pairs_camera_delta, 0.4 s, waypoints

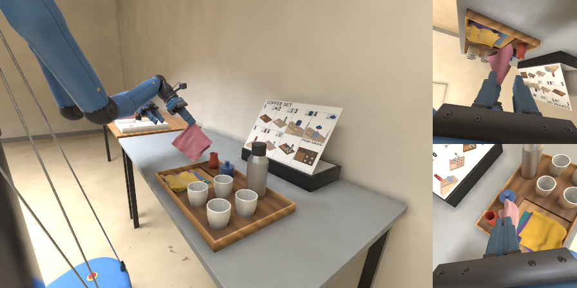R -110 -99 909, 66 75 5, -25 28 -93, 2. L -298 -121 1056, 67 66 -33, 60 -24 76, 30. Base. Camera 1233, 2 -95 -30

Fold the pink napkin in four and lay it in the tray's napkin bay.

R: position x=+7 y=+21 z=+22 rotation rx=+0.1 ry=-1.9 rz=-0.8 grip=-1 | L: position x=+0 y=+0 z=+0 | base forward=+0 left=+0 turn_left=+0.0
